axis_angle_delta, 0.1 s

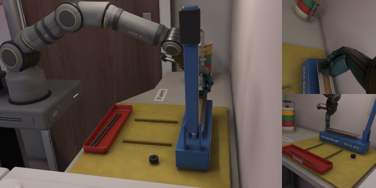R 657 75 114, 0 -1 -100, 70 71 0, 24, tips 13 20 105, 18 58 105, 3 56 105. Base. Camera 716 -825 491, -26 89 -39, 97 25 -7

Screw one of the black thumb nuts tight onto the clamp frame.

position: -0.1 0.1 0.0; rotation: 0.00 0.01 -1.00 31.8; gripper: 0.2; thumb: 0.6 4.5 -2.6; index: -0.1 -2.9 -1.4; middle: 0.0 -1.5 -0.7
base: 0.0 0.0 0.0
